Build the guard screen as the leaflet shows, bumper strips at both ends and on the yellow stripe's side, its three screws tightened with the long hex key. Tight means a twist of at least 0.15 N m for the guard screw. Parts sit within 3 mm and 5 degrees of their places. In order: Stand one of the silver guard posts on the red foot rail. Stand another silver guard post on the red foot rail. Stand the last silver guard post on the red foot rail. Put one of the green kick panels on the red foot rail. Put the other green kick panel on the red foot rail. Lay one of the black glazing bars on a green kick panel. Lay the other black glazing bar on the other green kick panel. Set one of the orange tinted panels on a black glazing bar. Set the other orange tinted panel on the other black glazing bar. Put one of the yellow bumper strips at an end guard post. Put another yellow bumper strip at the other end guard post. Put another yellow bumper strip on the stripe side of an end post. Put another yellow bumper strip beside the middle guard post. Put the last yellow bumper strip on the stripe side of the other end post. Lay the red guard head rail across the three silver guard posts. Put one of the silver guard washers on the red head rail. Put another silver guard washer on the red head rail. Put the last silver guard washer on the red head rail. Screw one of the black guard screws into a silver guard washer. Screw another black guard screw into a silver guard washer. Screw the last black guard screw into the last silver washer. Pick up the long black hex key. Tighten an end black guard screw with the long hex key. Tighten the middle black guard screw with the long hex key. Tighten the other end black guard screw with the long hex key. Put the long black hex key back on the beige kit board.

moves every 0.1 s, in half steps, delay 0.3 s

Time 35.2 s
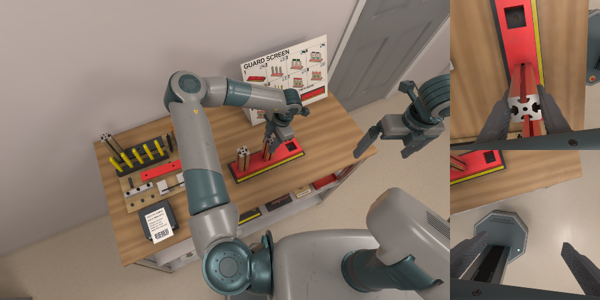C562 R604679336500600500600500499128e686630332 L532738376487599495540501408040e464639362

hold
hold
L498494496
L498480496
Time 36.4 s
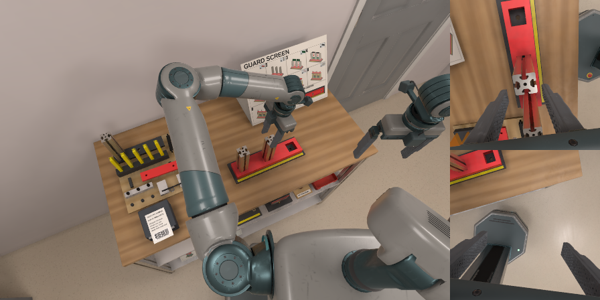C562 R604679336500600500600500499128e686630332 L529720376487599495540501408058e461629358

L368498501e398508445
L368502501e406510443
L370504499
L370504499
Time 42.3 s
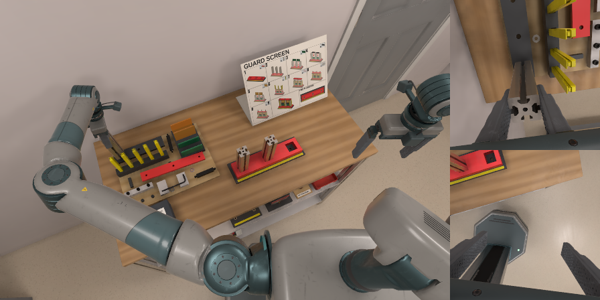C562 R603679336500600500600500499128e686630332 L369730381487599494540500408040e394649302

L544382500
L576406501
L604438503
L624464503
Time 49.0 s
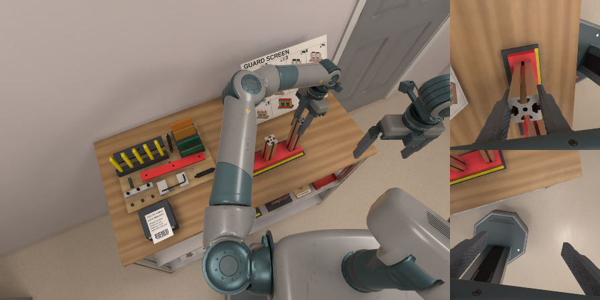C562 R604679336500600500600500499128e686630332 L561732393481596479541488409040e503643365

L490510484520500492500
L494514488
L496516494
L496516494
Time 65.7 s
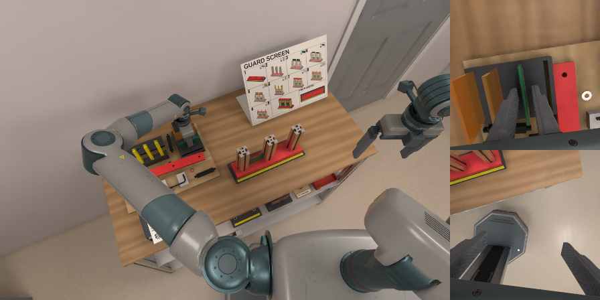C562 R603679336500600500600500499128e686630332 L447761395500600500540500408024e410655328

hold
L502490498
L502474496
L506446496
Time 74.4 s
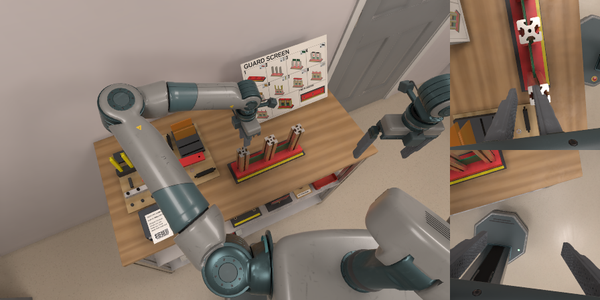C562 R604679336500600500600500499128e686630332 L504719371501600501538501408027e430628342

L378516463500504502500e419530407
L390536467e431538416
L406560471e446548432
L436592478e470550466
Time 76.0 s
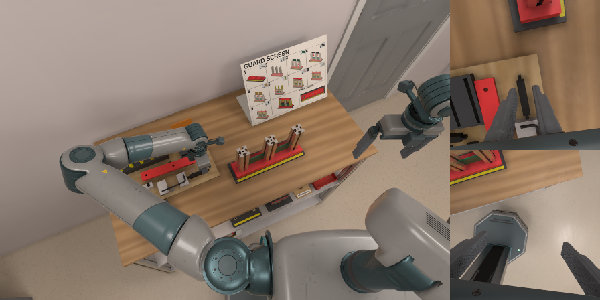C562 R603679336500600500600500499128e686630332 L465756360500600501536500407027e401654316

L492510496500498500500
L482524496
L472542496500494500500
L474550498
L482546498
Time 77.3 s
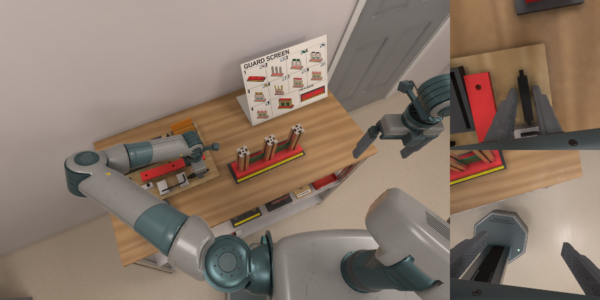C562 R603679336500600500600500499128e686630332 L460768360500600500539500408027e400659315

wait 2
L502492498
L502480498
L502468498
L500462498
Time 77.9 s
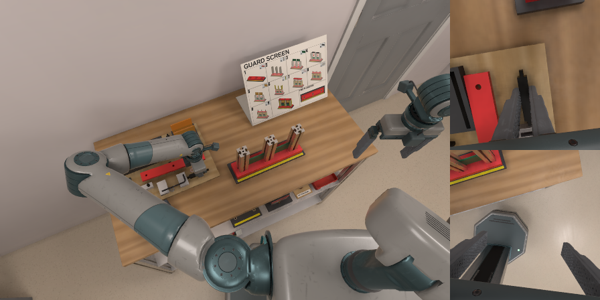C562 R603679336500600500600500499128e686630332 L460768360500600500539500408015e400659315

L500468498
L502480498
Le504492508
hold
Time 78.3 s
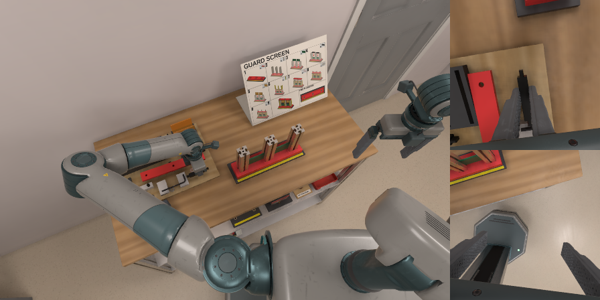C562 R603679336500600500600500499128e686630332 L460764360500600500539500408015e399658313

hold
L500498498
hold
hold
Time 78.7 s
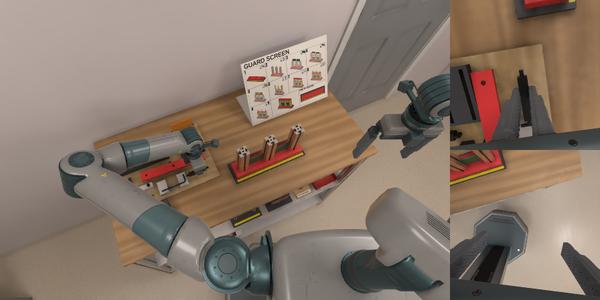C562 R603679336500600500600500499128e686630332 L460761360500600500539500408015e399656313

L502496498
hold
hold
L502498498
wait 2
L502482498
L502464498
L500430498
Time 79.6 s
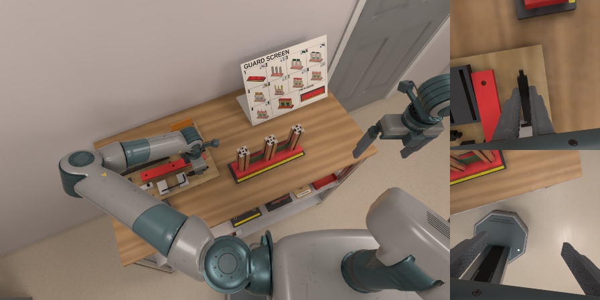C562 R603679336500600500600500499128e686630332 L460761360500600500539500408015e399656313

L502404498
L504382498e494454482
L512378498e500448490
L532384504e514448514
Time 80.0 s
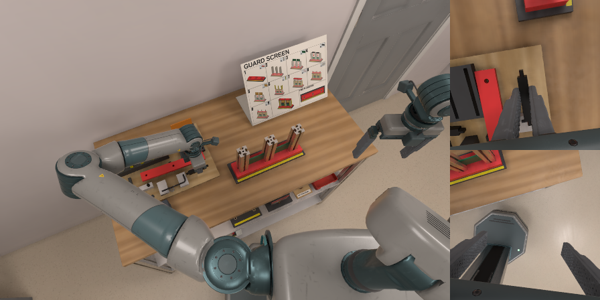C562 R603679336500600500600500499128e686630332 L460756360500600501539500408015e398654311

L558396510498498502500
L586418515
L606442517
L618460519
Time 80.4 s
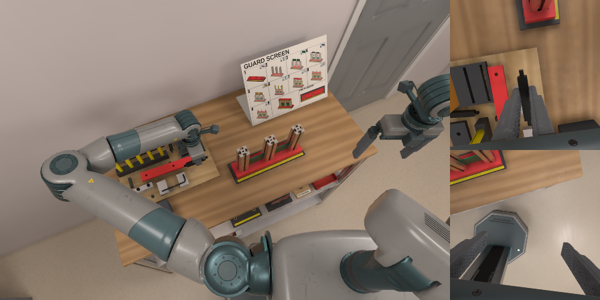C562 R603679336500600500600500499128e686631332 L462735360501600501539501408015e397646308

L622468519e581462595
L622470519e587464591
L622468519e595464587
L622470519500498498500e599470581
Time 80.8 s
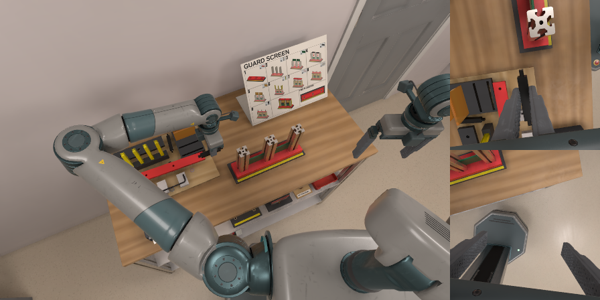C562 R603679336500600500600500499128e686630332 L479723364499600500540500408015e407638323

L620474519e601474575
L614492519
L600512515
L566530510
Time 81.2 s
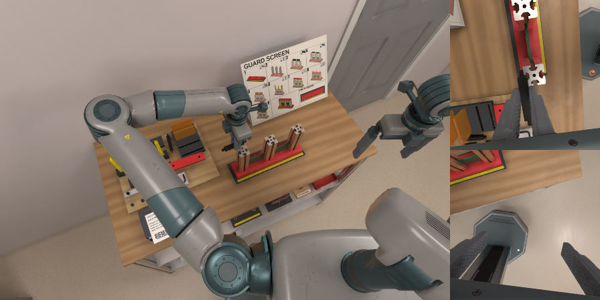C562 R604679336500600500600500499128e686630332 L501718368499600500540500408015e424631339

L532534504
L508526500
hold
hold
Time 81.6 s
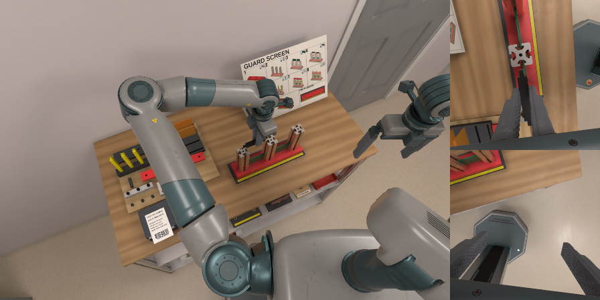C562 R604679336500600500600500499128e686630332 L520719371499600499540500409015e440630350

hold
hold
L500502498496500510500
L498506498494500518500
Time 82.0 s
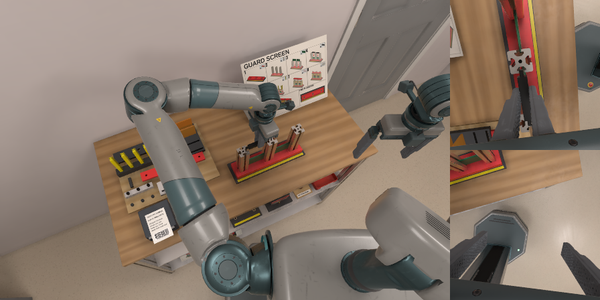C562 R604679336500600500600500499128e686630332 L521722371500600500540500409015e441632351

L500508498492500518500
L500510498494500514500
hold
L498504498500500504500
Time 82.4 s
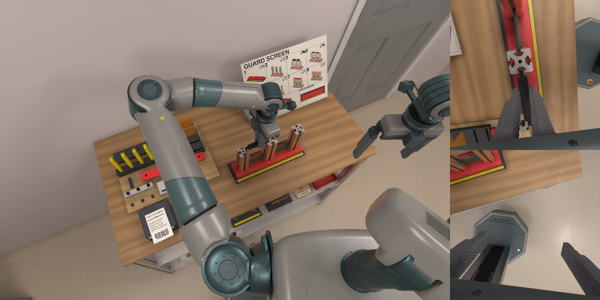C562 R604679336500600500600500499128e686630332 L521723371495600498540500409015e445632353

L500500500
L504500500502500498500
L504502500504500490500
L502504498508500480500
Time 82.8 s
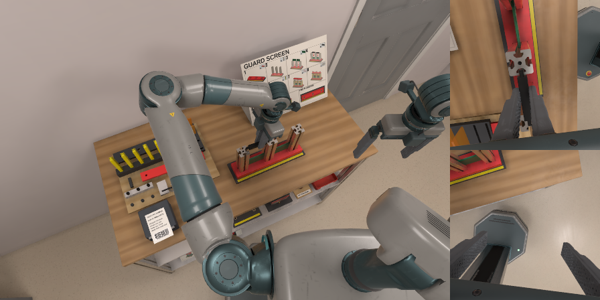C562 R604679336500600500600500499128e686630332 L521724371489599495540500409015e450632355

L498508498508500480500e454512480
L496508496506500486500e468510486
L496508496
L498508496
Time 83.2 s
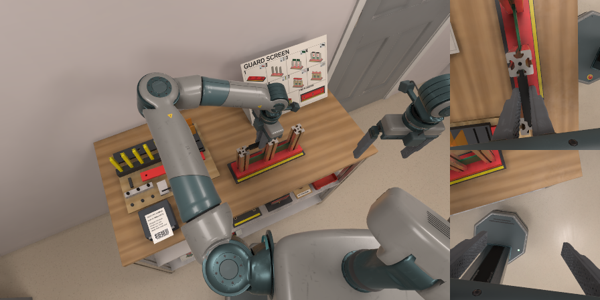C562 R604679336500600500600500499128e686630332 L522725371494600497541500409015e447633354

L500506498
hold
hold
hold
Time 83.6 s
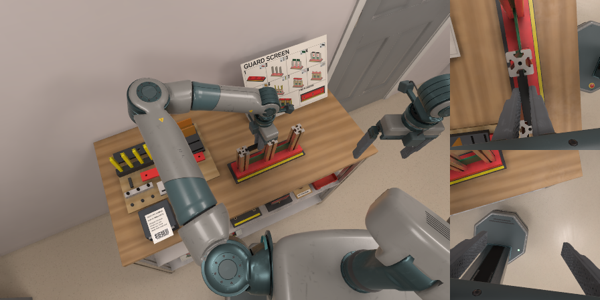C562 R604679336500600500600500499128e686630332 L521727371500600500541500409015e442635352

hold
hold
L498500496
hold
hold
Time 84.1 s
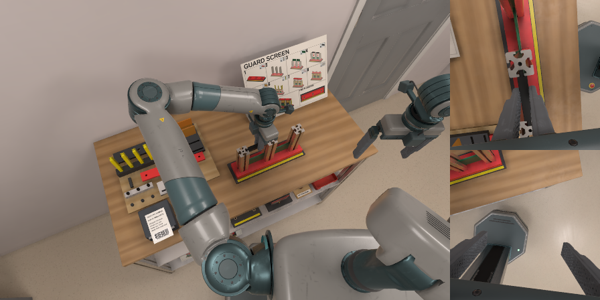C562 R604679336500600500600500499128e686630332 L521727371500600500541500409015e442635352

hold
L498510498
L500524498
L500548498
L500566498
L498578498
L498576498e510546512
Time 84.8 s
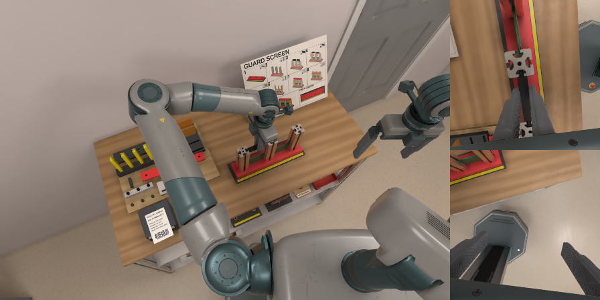C562 R604679336500600500600500499128e686630332 L521729371500600500541500409015e442636352

L498560496
L500540496
L500522498
L500514498
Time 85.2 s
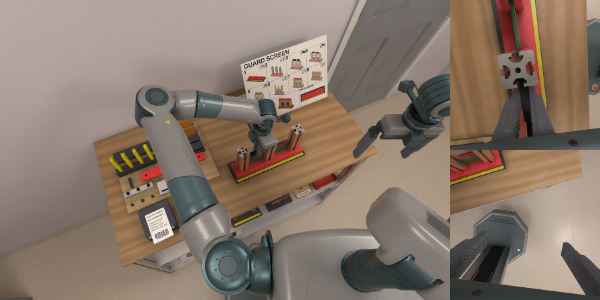C562 R604679336500600500600500499128e686630332 L521743371500600499541500409015e444644354

hold
hold
hold
L498500498500500500511
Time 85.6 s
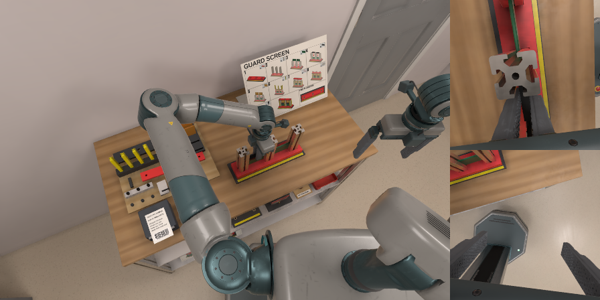C562 R604679336500600500600500499128e686630332 L521749371500600500541500409015e445648355

hold
hold
L500498498
L500490498
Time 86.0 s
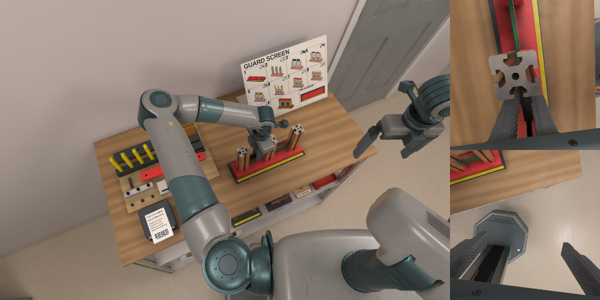C562 R604679336500600500600500499128e686630332 L521749371500600500541500409026e444648355

L500474498
L500444498
L500412496
L494388498500498500500e488432482
L484376500500494500500e480426474
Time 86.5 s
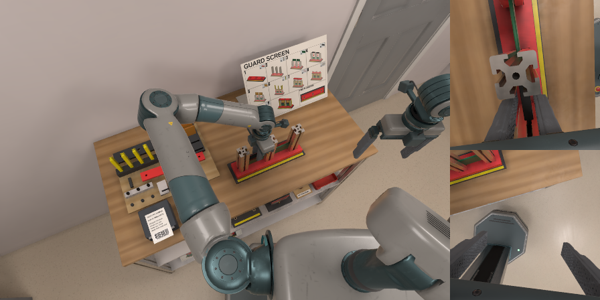C562 R604679336500600500600500499128e686630332 L521747371500600500541500409026e444647355

L462392504500484500500e464438464
L434426510500472500500e446464456
L410466517500462500500e434488452
L398494519498458500500
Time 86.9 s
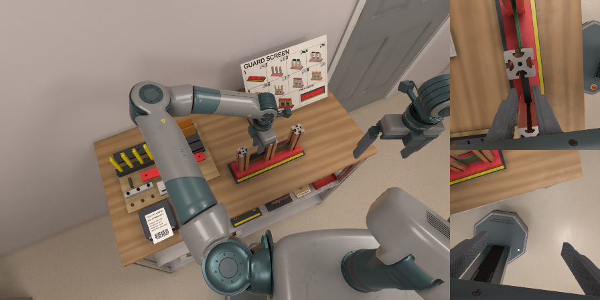C562 R604679336500600500600500499128e686630332 L520730371500600500542500409026e441636352

L396512519498456500500
L398520519500456502500
L400520519500456502500
L400520519500456502500e446520454
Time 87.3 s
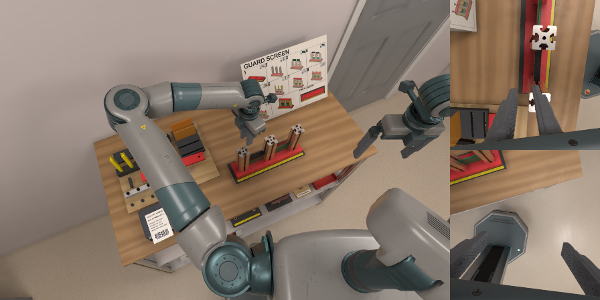C562 R604679336500600500600500499128e686630332 L506720374500600500559500420026e430632343

L398520519500456502500e450518454
L398520519502456502500e454516454
L398520519502456502500e458518456
L400520519500456500500e462518458
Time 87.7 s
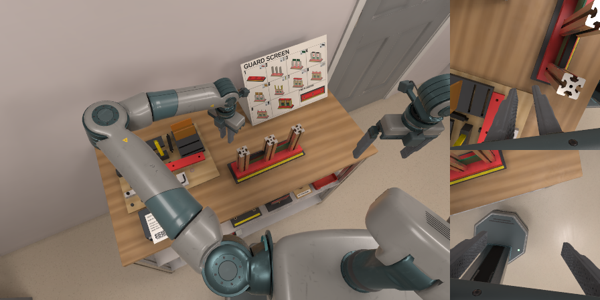C562 R604679336500600500600500499128e686630332 L488724378500600500579500439026e418636334

L400518519500456500500
L400518519500456500500
L400518519500456502500
L400520519500456502500
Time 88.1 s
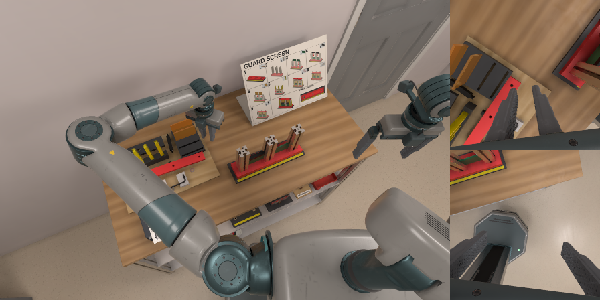C562 R603679336500600500600500499128e686630332 L470728382500600500593500463026e409639325

L400520521502456502500
L400520521502456502500e484514478
L400528519502456502500e488514484
L404542519500456502500e494520494
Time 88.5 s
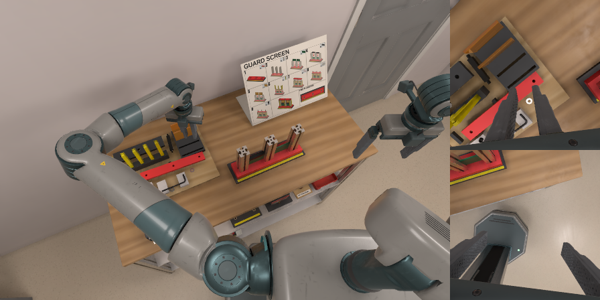C562 R603679336500600500600500499128e686630332 L451732386500600499600500491026e404643319

L416564515500462502500e498532502
L440588510500474502500e506538516
L466592506502486502500e508538518
L486576502e510532520
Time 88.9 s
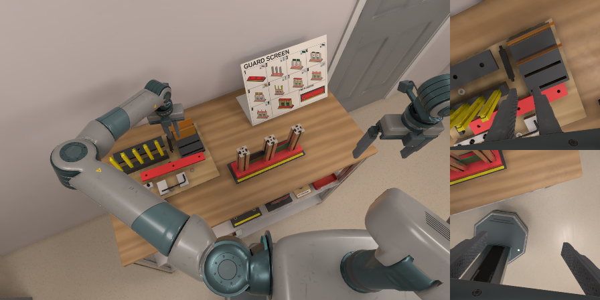C562 R603679336500600500600500499128e686630332 L433738390500600499598500518026e401646315

L498548500502498500500e508520514
L502522498
hold
hold
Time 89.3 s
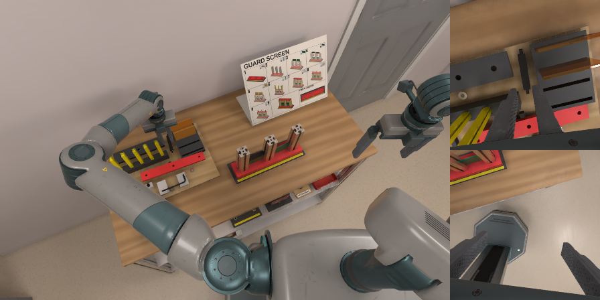C562 R603679336500600500600500499128e686630332 L425753392500600499595501531026e402652317

hold
hold
hold
L504496498
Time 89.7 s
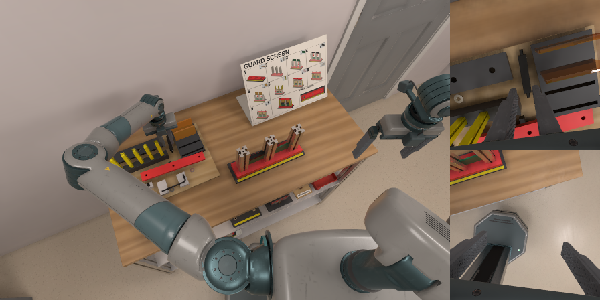C562 R603679336500600500600500499128e686630332 L425756392500600500595500531026e402654317

L506496498
hold
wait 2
L500512502500500500495
L500530506502498500500
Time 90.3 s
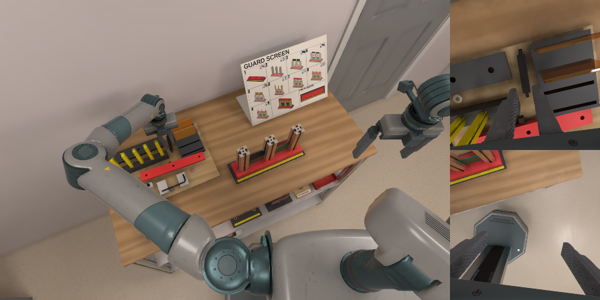C562 R603679336500600500600500499128e686630332 L425756392500600500595500531026e402653318

L500550506
L500556504
L502546502
L502528500
hold
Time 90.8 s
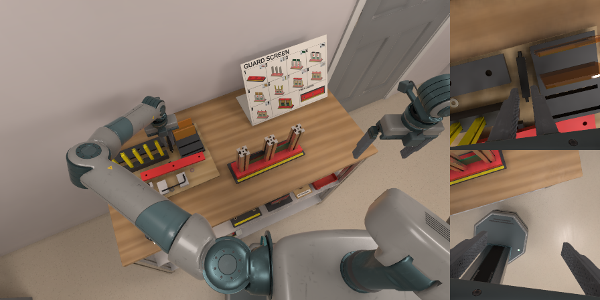C562 R603679336500600500600500499128e686630332 L425761393500600500595500531021e403656319

hold
hold
L500498498500500502479
hold
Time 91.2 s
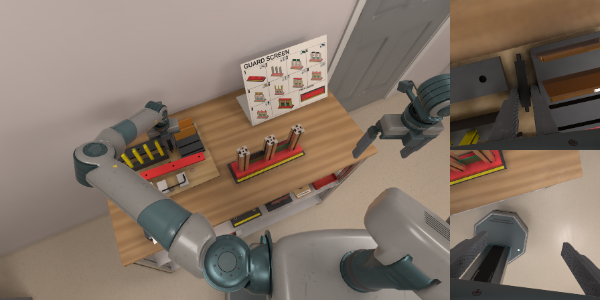C562 R603679336500600500600500499128e686630332 L425768393500600500595500532021e404659321

hold
L502498498500500500500
L502496498
L502484498
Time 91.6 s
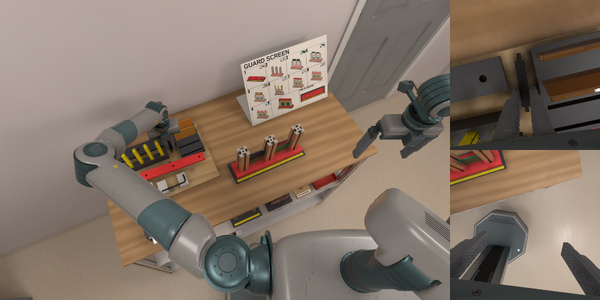C562 R603679336500600500600500499128e686630332 L425768393500600500595500532015e404659321

L502472498
L502464498
L502464498
L500472498
hold
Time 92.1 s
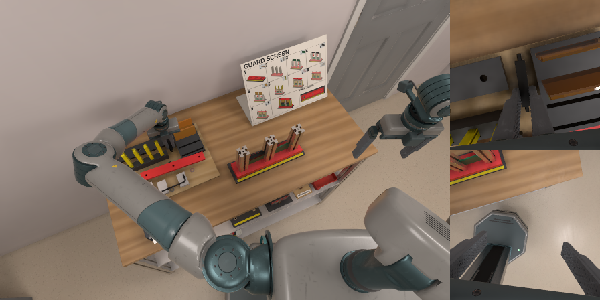C562 R603679336500600500600500499128e686630332 L425766393500600500595500532015e404658321

hold
L502498498
hold
L502494498
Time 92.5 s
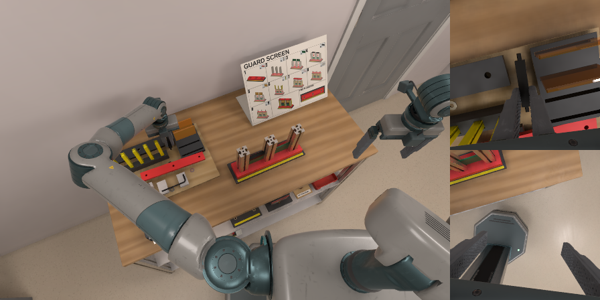C562 R603679336500600500600500499128e686630332 L425761393500600500595500532015e403656319

L502480498
L502460498
L502426498e496466492
L504398498
L520382496500506500500
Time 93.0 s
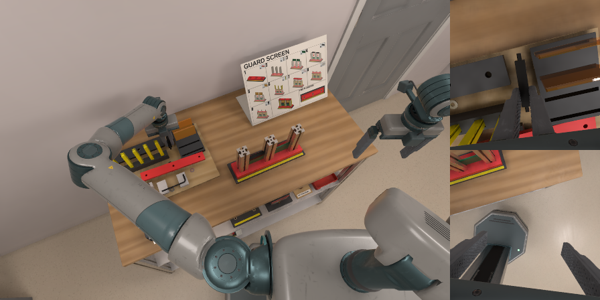C562 R603679336500600500600500499128e686630332 L425760393500600500595500532015e403656319

L542384494498514500500
L574408490498526500500
L600436487498536500500e518468522
L618462485498542500500e528474538
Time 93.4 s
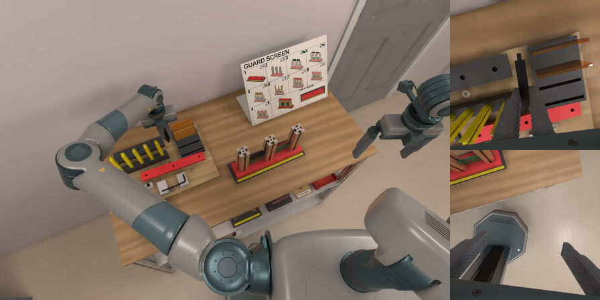C562 R603679336500600500600500499128e686630332 L428740393500600501596500528015e401647315

L624474487500544500500e532480544
L624480485500544498500e536482548
L624480485500544498500
L624480485500544498500
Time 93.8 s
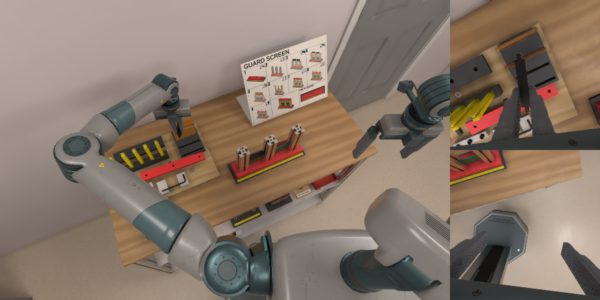C562 R603679336500600500600500499128e686630332 L444731391499600500600501508015e403643318

L624482485500544498500
L624484485500544498500e558482560
L624484485500544498500
L626482485500544500500
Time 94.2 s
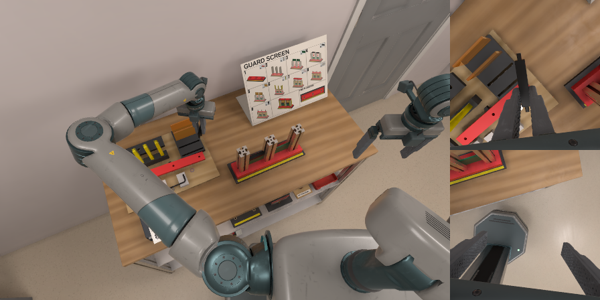C562 R603679336500600500600500499128e686630332 L467728389500600501598501480015e410640326

L626480485500544500500
L624482483500544500500
L622482485500544498500e580484557
L622482485500544498500
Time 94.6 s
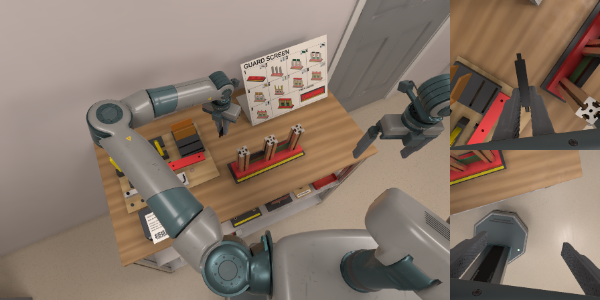C562 R604679336500600500600500499128e686630332 L489725387500600500589501454015e421636337

L624482485500544498500
L624482485500544498500
L622484485500544498500
L620484485500544498500
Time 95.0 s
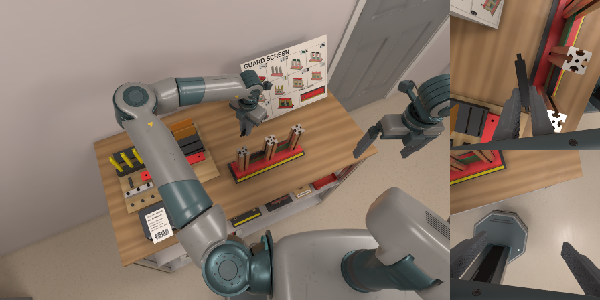C562 R604679336500600500600500499128e686630332 L512722384500600500572500431015e435633347

L614488485500540500500e596494537
L584500487500530500500
L550514492500518500500
L520516496500508498500
